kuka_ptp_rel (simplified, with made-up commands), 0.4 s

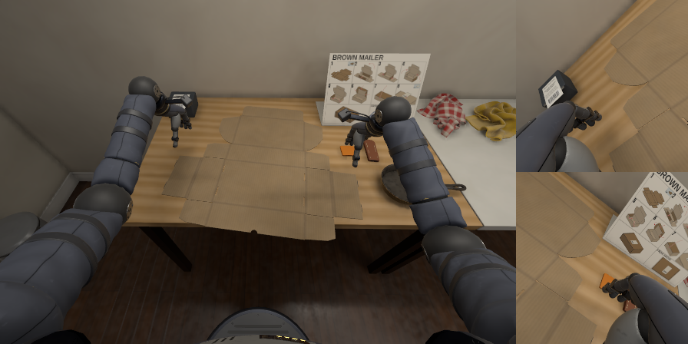R joints 38 28 -18 83 26 -87 20, 624 -309 934, -17 3 -98, 98 -14 -17, 96, tips 15 -12 123, 21 106 124, 4 106 125, -13 107 122, -28 104 102. L joints 53 14 -14 55 23 -78 -5, 708 268 934, -17 2 -99, -97 14 17, 96, tips 15 12 123, 21 -106 124, 4 -106 125, -13 -107 122, -28 -104 102. Torso joints 760. Base. Head 0 52. Camera 125 0 1464, 62 0 -79, 0 -100 0

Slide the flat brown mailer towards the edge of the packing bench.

R: PTP_REL {A1 -4.27, A2 -1.43, A3 -0.83, A4 -5.20, A5 -2.00, A6 8.88, A7 -0.72}
L: PTP_REL {A1 -2.49, A2 -1.27, A3 -0.38, A4 -7.32, A5 -0.48, A6 9.31, A7 -1.98}
